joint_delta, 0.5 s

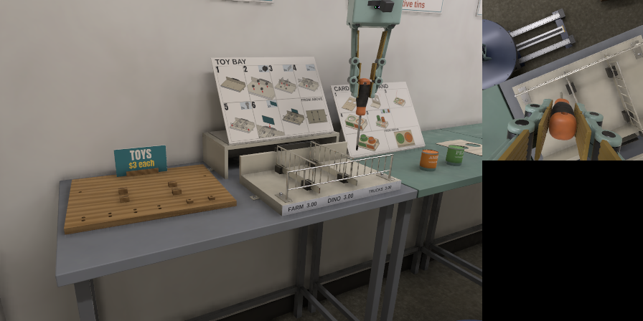R joints 39 11 122 1 47 -100, 456 -343 303, 2 0 -100, 86 -50 2, 31. Torso joints 126. Base. Camera 1182 393 411, -41 -86 -31, -90 43 0

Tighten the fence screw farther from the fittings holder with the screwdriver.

R555492603489414225491 B500500500
